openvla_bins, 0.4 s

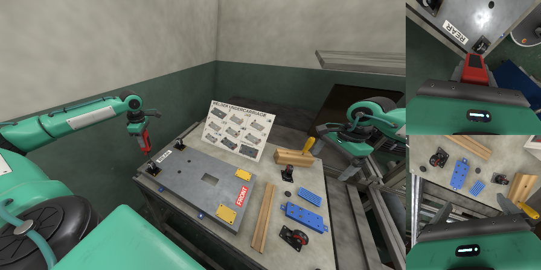R 455 103 491, 1 80 59, -8 -59 80, 110. L -282 32 656, 0 80 60, -2 60 -80, 42. Base. Camera 641, 0 -80 -60

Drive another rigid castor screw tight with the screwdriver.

128 128 128 128 128 128 255 128 132 130 128 128 128 74 128 128 128
